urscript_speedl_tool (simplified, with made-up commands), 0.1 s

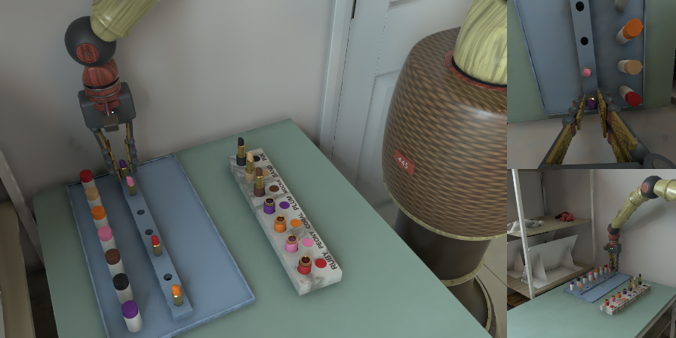R -271 648 734, 1 100 1, -93 1 -37, 24. Base. Camera 1480, 0 67 74, 100 0 0

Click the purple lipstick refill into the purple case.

speedl(in_tool([0.000, 0.000, 0.000, 0.00, 0.00, 0.00]), a=5)
rq_move(254)
set_base([0.000, 0.000, 0.00])
